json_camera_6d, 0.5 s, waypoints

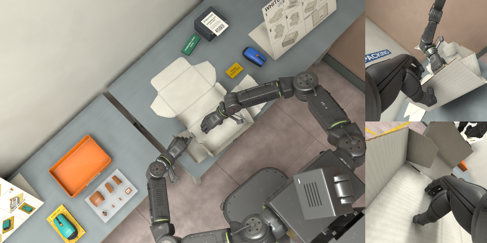R 141 28 1571, 6 27 96, -87 49 -9, 62, tips 12 1 104, 18 77 105, 4 74 104, -10 76 102, -23 78 91. L 17 95 1443, 34 -21 92, -55 75 37, 26, tips 13 -12 91, 14 -66 91, 5 -36 62, -9 -34 56, -18 -33 50. Base. Camera 1540, -7 -27 -96
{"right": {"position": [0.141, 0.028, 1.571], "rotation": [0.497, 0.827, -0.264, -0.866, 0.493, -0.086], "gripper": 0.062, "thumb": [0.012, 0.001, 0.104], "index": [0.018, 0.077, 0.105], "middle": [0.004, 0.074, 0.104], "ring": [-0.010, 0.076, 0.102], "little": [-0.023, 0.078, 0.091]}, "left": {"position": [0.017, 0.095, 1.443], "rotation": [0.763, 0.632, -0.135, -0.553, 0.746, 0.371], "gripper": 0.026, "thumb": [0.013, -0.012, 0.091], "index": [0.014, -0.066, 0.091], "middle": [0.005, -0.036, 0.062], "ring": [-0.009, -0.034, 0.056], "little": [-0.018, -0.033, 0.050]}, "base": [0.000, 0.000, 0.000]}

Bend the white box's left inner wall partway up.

{"right": {"position": [0.143, 0.031, 1.582], "rotation": [0.497, 0.825, -0.267, -0.865, 0.495, -0.080], "gripper": 0.047, "thumb": [0.012, 0.006, 0.105], "index": [0.018, 0.075, 0.106], "middle": [0.004, 0.074, 0.105], "ring": [-0.010, 0.076, 0.102], "little": [-0.023, 0.077, 0.091]}, "left": {"position": [0.084, 0.035, 1.443], "rotation": [0.765, 0.629, -0.138, -0.625, 0.777, 0.080], "gripper": 0.024, "thumb": [0.013, -0.014, 0.090], "index": [0.013, -0.066, 0.091], "middle": [0.005, -0.036, 0.063], "ring": [-0.008, -0.034, 0.056], "little": [-0.018, -0.033, 0.050]}, "base": [0.000, 0.000, 0.000]}
